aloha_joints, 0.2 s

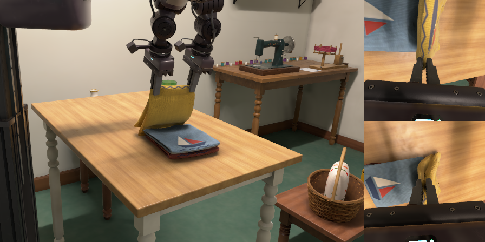R joints 81 6 -99 103 -67 -9 161, 319 115 959, -7 25 -97, -38 89 26, 6. L joints 106 19 -130 96 -69 16 5, 441 167 958, -15 22 -96, -36 89 26, 7. Torso joints 827. Base. Camera 250 -936 1211, 14 94 -32, 99 -13 5
[1.845, 0.332, -2.271, 1.681, -1.204, 0.277, 0.080, 0.06, 1.406, 0.109, -1.732, 1.798, -1.167, -0.160, 2.809, 0.06, 0.827, 0.000, 0.000, 0.000]

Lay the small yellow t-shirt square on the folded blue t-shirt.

[1.808, 0.283, -2.266, 1.624, -1.195, 0.279, 0.083, 0.05, 1.402, 0.151, -1.763, 1.808, -1.135, -0.164, 2.775, 0.04, 0.827, 0.000, 0.000, 0.000]
